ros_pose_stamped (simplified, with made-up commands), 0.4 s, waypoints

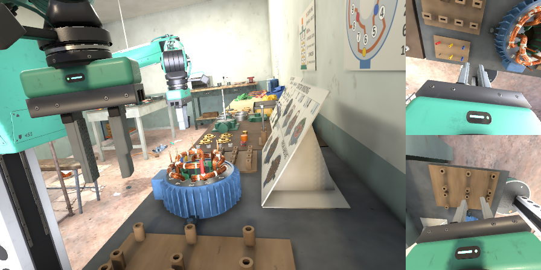R 568 -342 1032, 1 0 -100, -96 -26 -1, 32. L 495 169 977, 0 0 -100, -1 -100 0, 21. Base. Camera 749 -571 1122, -25 94 -23, 97 22 -13
right_pose: {position: {x: 0.5683, y: -0.3423, z: 1.0325}, orientation: {x: -0.795, y: 0.607, z: -0.003, w: 0.003}}
right_gripper: {position: 0.0325}
left_pose: {position: {x: 0.4946, y: 0.1692, z: 0.9771}, orientation: {x: -1.000, y: 0.005, z: 0.002, w: 0.001}}
left_gripper: {position: 0.0212}
base: {forward: 0.0000, left: 0.0000, turn_left: 0.000}

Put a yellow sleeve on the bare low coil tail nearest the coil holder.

right_pose: {position: {x: 0.5684, y: -0.3419, z: 1.0329}, orientation: {x: -0.795, y: 0.607, z: -0.003, w: 0.003}}
left_pose: {position: {x: 0.4555, y: 0.2535, z: 0.9456}, orientation: {x: -1.000, y: 0.005, z: 0.002, w: 0.000}}
